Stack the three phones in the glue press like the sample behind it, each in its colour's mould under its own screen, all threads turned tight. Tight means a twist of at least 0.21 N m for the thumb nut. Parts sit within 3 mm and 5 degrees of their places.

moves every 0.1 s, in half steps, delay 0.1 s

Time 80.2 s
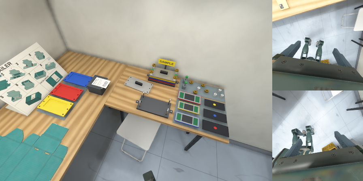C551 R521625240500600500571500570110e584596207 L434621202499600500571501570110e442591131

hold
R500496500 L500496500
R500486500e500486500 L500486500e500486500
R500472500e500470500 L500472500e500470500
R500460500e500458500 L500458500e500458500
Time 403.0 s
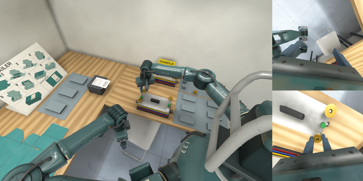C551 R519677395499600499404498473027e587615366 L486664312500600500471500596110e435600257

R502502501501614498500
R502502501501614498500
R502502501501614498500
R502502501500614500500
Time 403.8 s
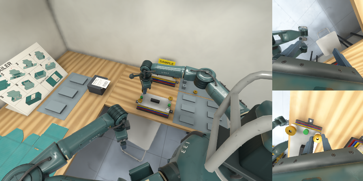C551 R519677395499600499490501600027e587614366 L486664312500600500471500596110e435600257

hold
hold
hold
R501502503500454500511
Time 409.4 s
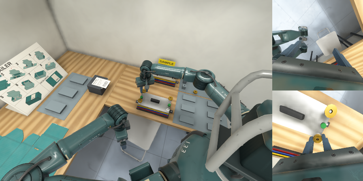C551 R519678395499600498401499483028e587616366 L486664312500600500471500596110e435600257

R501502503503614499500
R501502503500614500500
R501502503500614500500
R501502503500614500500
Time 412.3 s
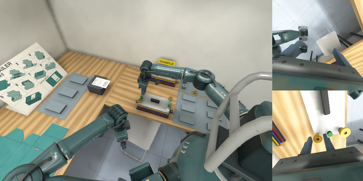C551 R519678395499600499474499404038e587617366 L486664312500600500471500596110e435601257

R500500500498386499500
R500500500498386499500
R500500500500388500500
R500500500500388500500
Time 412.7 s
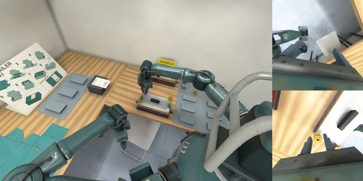C551 R519678395499600499553499415038e587617366 L486664312500600500471500596110e435601257

R500500500500386500500
R500500500500386500500
R500500500500386500500
R500500500498386499500
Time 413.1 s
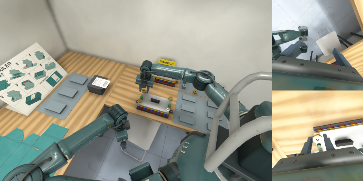C551 R519678395499600499598501480038e588618366 L486664312500600500471500596110e435601257

R500500500499386497500
R500500500500386500500
R500500500500394500500
R500500500500432500500
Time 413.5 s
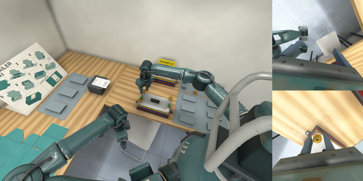C551 R519678395499600499581501559038e587618366 L486664312500600500471500596110e435601257

R498502499500474500500
hold
R500500500
R502498501500508500482
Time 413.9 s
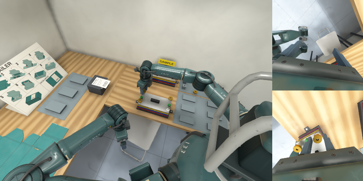C551 R519678395499600499560501580038e587618366 L486664312500600500471500596110e435601257

R502500501500542500500
R500500500500580500500
R501500503500600500500
R501500503500604500500
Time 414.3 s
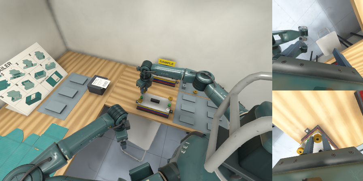C551 R519678395499600499580502560027e587618366 L486664312500600500471500596110e435601256

R501500503501604498492
R501500503501604498500
R501500503502606501500
R501500503501606498500
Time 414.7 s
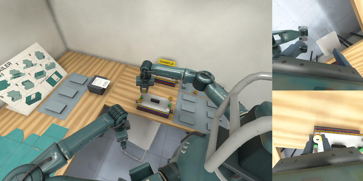C551 R519678395499600498599501490027e587618366 L487664312500600500471500596110e435601257

R501500503501604498500e498492499
R501500503503604499500
R501500503501604498500
R501500503500602500500
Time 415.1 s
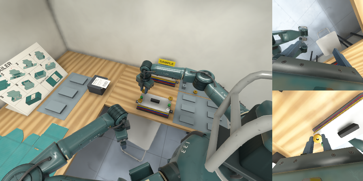C551 R519678395499600499565499424027e587617366 L486664312500600500471500596110e435600257

R501500503502592501500
R502500501500578500500
R502500501500572500500
R502500501503570499500
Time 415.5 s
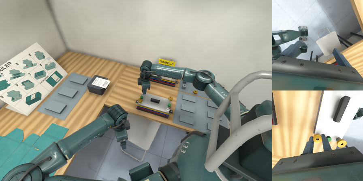C551 R519678395499600498511499401027e587617366 L486664312500600500471500596110e435600257

R502500501501568498500
R502500501500568500500
R502500501503570499500
R502500501501570498500
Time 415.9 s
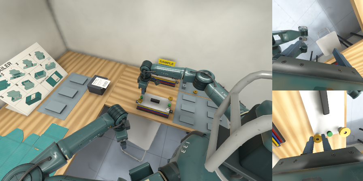C551 R519678395499600498457498410027e587617366 L486664312500600500471500596110e435600257

R502500501500570500500
R502500501501568498500
R502500501501568498500
R502500501501570498500e499492497
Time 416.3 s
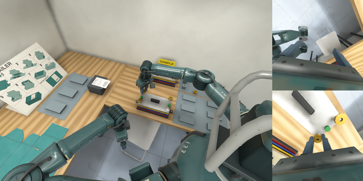C551 R519678395499600498422498437027e587617366 L486664312500600500471500596110e435600257

R502500501501570498500
R502500501501566498500
R502500501501550498500
R502500501501534498500
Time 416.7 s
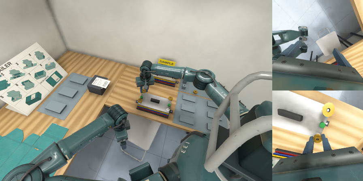C551 R519678395499600498401499487027e587616366 L486664312500600500471500596110e435600257

R502500501501526498500
R502500501501524498500
R502500501501524498500
R502500501501526498500
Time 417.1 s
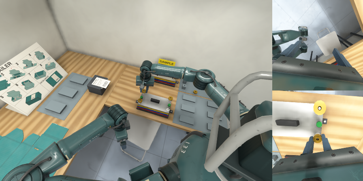C551 R519678395499600498400499508027e587616366 L486664312500600500471500596110e435600257

R502500501501542498500
R502500501501558498500
R502500501501568498500
R502500501501570498500
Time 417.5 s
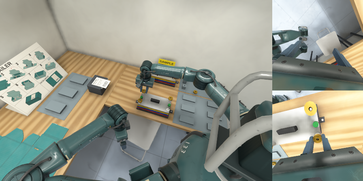C551 R519678395499600498407500537027e587615366 L486664312500600500471500596110e435600257

R502500501501570498500
R502500501501568498500
R502500501501570498500
R502500501501570498500
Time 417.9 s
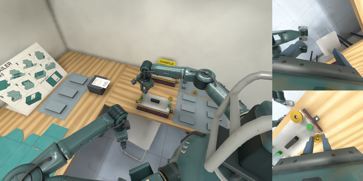C551 R519678395499600498436500577027e587615366 L486664312500600500471500596110e435600257

R502500501501570498500
R502500501501566498500
R501500503501550498500
R499500502500536500500
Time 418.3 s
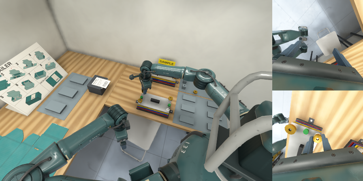C551 R519678395499600499479501598027e587615366 L486664312500600500471500596110e435600257

R500500500499490502500
hold
hold
hold
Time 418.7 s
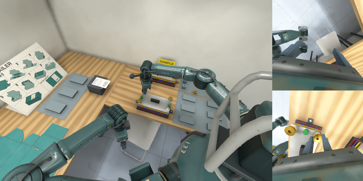C551 R519678395499600498482502598028e587615366 L486664312500600500471500596110e435600257

hold
R498500499500518500500
R498500499500532500500
R500500500500528500500
hold
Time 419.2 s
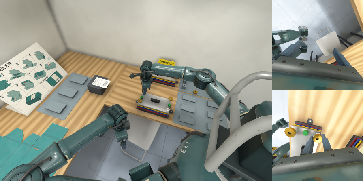C551 R519678395499600498487502599028e587615366 L486664312500600500471500596110e435600257

R500500500
hold
R500500500500504500510
hold
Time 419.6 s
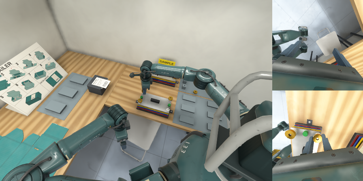C551 R519678395499600498494502600028e587615366 L486664312500600500471500596110e435600257

hold
hold
hold
hold
R502476501500458500500
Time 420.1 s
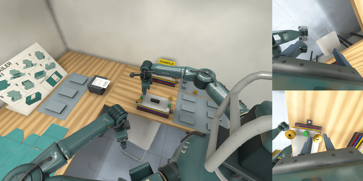C551 R519678395499600498496502600038e587615366 L486664312500600500471500596110e435600257

R506454501500414500500
R525444504500392500500
R548456507500392500500
R577476513500392500500
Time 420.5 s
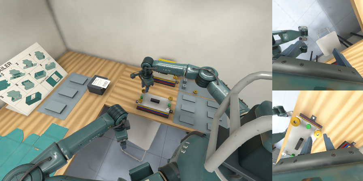C551 R521671395499600498449501586038e590611367 L486664312500600500471500596110e435600257

R598498515500390500500
R609514516500390500500
R611520517500392500500
R609522516499392497500
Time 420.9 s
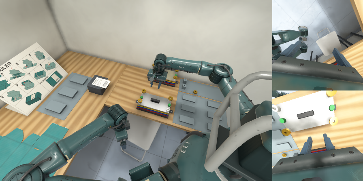C551 R540669398499600499403499524038e610610371 L486664312500600500471500596110e435600257

R609522516499390497500
R607524515498390499500
R609524516500390500500
R609522516500390500500
